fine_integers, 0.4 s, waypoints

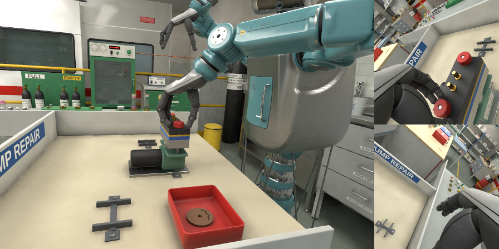R 465 -33 368, 0 0 -100, 100 0 0, 96, tips 15 -12 123, 21 106 124, 4 106 125. L 479 277 152, 0 0 -100, -93 36 0, 36, tips 15 -21 124, 24 -72 125, 6 -72 125. Base. Camera 535 834 284, -13 -96 -24, -99 12 6
46450,-3268,36844,-22212,-22205,7,9600,1503,-1200,12308,2121,10562,12425,404,10632,12533,47903,27687,15180,17711,-25916,35,3641,1511,-2061,12420,2380,-7160,12519,612,-7243,12543,0,0,0

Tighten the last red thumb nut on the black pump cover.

46432,-3282,36862,-22211,-22203,10,9600,1500,-1198,12308,2123,10561,12426,403,10630,12534,47944,27609,15184,25160,-18830,-100,3645,1510,-2020,12460,2372,-7170,12517,616,-7308,12541,-10,1,2
